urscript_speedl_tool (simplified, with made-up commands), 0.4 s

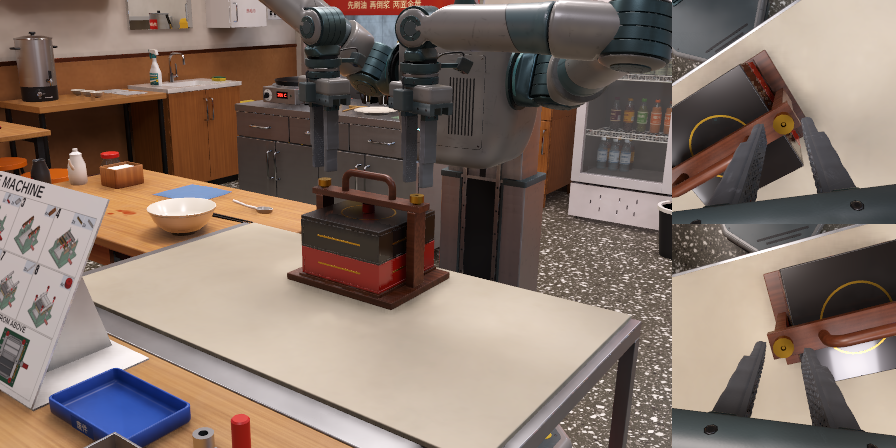R -25 289 1385, 0 100 0, 47 0 -88, 40. L 143 289 1249, 0 100 0, 47 0 -88, 40. Base. Camera 517, 0 29 96, 100 1 0

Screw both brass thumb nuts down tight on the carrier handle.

right: speedl(in_tool([0.034, -0.136, -0.088, 0.00, 0.00, 0.00]), a=5)
right: rq_move(175)
left: speedl(in_tool([0.122, 0.070, -0.087, 0.00, 0.00, 0.00]), a=5)
left: rq_move(175)
set_base([0.000, 0.000, 0.000])
